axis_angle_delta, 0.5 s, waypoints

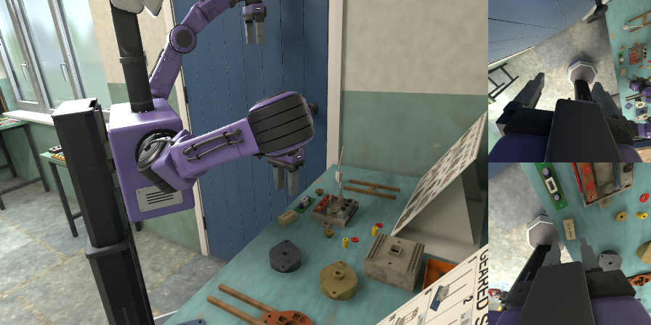R 396 -156 112, 0 0 -100, 38 -92 0, 40. L 509 300 503, 0 0 -100, 0 -100 0, 94. Base. Camera 25 -925 543, 29 88 -37, 94 -34 -8

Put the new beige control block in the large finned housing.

right position: 0.1 -0.1 -8.3; rotation: 0.16 0.32 -0.93 0.5
left position: 0.0 0.0 0.0
base: 0.0 0.0 0.0
